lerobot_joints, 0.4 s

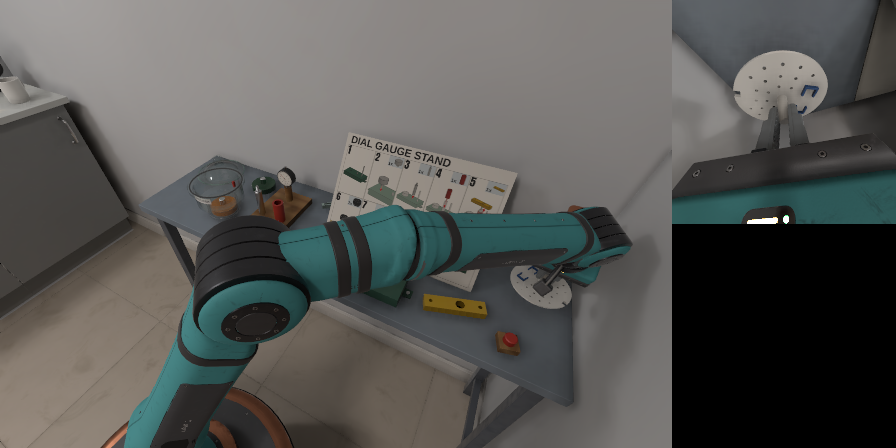R joints 62 24 79 18 58 -45, 540 -771 80, 39 -17 -90, 40 92 0, 13. Camera 0 -396 653, 72 16 -68, 21 -98 0
{"j1.pos": 61.8, "j2.pos": 23.8, "j3.pos": 79.1, "j4.pos": 18.2, "j5.pos": 57.6, "j6.pos": -45.3, "grip.pos": 12}

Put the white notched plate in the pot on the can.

{"j1.pos": 62.9, "j2.pos": 17.0, "j3.pos": 80.3, "j4.pos": 22.0, "j5.pos": 68.9, "j6.pos": -61.0, "grip.pos": 6}
